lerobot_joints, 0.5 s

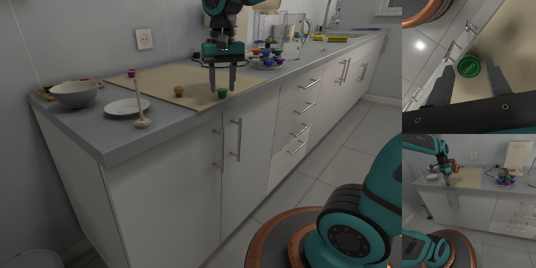R joints 5 -18 124 0 74 40, 462 -38 889, 0 0 -100, 71 71 0, 44. Camera 109 511 1085, 55 -69 -47, -79 -61 -3
{"j1.pos": 5.3, "j2.pos": -17.7, "j3.pos": 123.6, "j4.pos": -0.1, "j5.pos": 74.2, "j6.pos": 39.7, "grip.pos": 40}

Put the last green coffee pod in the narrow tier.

{"j1.pos": 5.4, "j2.pos": -17.7, "j3.pos": 123.7, "j4.pos": -0.1, "j5.pos": 74.2, "j6.pos": 39.7, "grip.pos": 28}
